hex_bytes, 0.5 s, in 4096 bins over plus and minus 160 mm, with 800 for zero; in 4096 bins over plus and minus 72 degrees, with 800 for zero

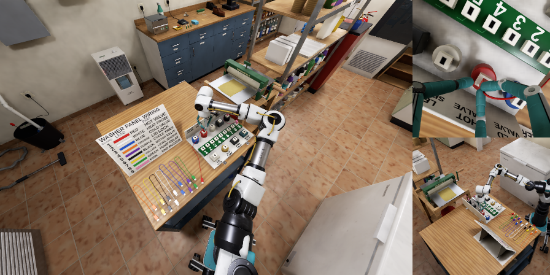R -13 805 625, -2 100 0, -75 -2 -66, 9, tips 0 -20 199, 5 3 198, -6 3 198. Base. Head -71 56. Camera 901, 0 83 56, 100 0 0

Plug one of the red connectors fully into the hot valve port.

7F580D7C7800800800E8D80080080085B80780A7C47E280D800800800800800
